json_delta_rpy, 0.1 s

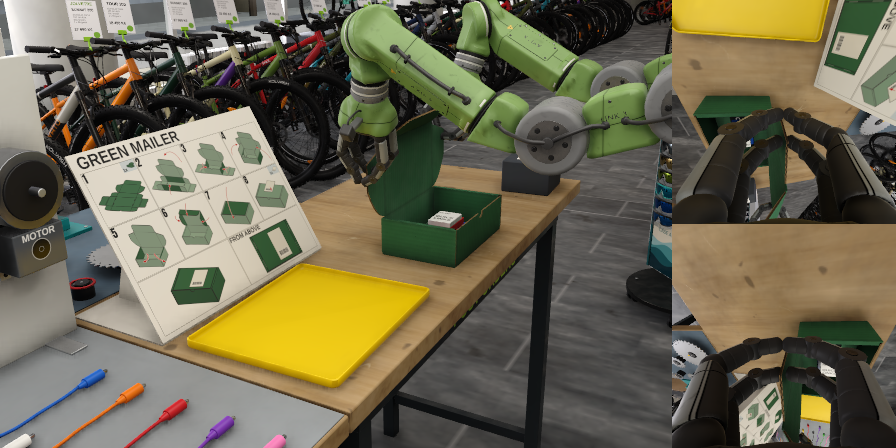R 608 -170 998, 22 25 -94, -97 13 -20, 0, tips 19 -8 131, 18 6 131, -18 9 132, -18 -9 131. L 614 161 1013, 20 -27 -94, 98 6 20, 0, tips 19 6 147, 18 -8 147, -18 -8 147, -18 9 147. Base. Camera 51 1203 1341, 49 -81 -34, -86 -50 -4

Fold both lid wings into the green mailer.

{"right": {"position": {"x": -5.8, "y": 1.3, "z": -0.5}, "rotation": {"roll": 0.2, "pitch": 1.1, "yaw": -6.7}, "index": {"index_x": 0.0, "index_y": -1.2, "index_z": -0.1}, "middle": {"middle_x": 0.0, "middle_y": -1.3, "middle_z": -0.5}, "ring": {"ring_x": 0.0, "ring_y": 1.4, "ring_z": -0.4}}, "left": {"position": {"x": -6.4, "y": -0.4, "z": -0.2}, "rotation": {"roll": -0.3, "pitch": 0.7, "yaw": 6.6}, "thumb": {"thumb_x": 0.0, "thumb_y": 2.9, "thumb_z": 2.2}, "index": {"index_x": 0.0, "index_y": -4.0, "index_z": 2.2}, "middle": {"middle_x": 0.0, "middle_y": -3.9, "middle_z": 2.2}, "ring": {"ring_x": 0.0, "ring_y": 5.0, "ring_z": 2.2}}}
